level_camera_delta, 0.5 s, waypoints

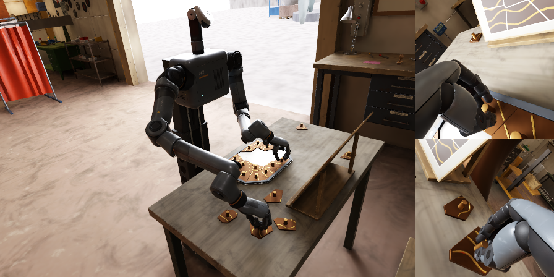R 113 737 684, 7 100 -1, 99 -7 -16, 4, tips 16 34 123, 24 56 124, 6 52 124, -13 40 60. L 307 764 1145, 8 100 0, -99 8 -15, 16, tips 17 -29 123, 25 -61 125, 6 -61 125, -13 -42 57. Base. Camera 802, -5 47 88, 99 10 0

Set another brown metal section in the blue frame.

R507488638501431500496t502516495i499490497m500494497r500501498 L513466523500501500504t500500500i500496500m500496500r500502509 B500500500
